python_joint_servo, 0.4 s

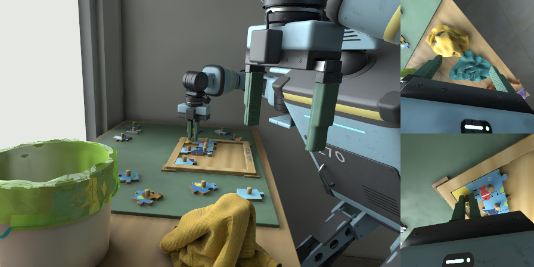R joints 122 110 -82 128 93 -90 -27, 311 -506 39, 1 0 -100, -71 70 0, 11. L joints 147 36 -74 93 109 -115 64, 507 187 261, 0 0 -100, 0 100 0, 110. Torso joints 230. Base. Camera 757 473 348, -42 -87 -26, -90 43 4
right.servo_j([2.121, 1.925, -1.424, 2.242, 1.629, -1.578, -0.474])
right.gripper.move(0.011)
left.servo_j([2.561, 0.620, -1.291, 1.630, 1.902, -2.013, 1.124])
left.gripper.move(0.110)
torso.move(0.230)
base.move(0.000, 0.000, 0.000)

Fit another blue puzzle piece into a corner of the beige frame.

right.gripper.move(0.033)
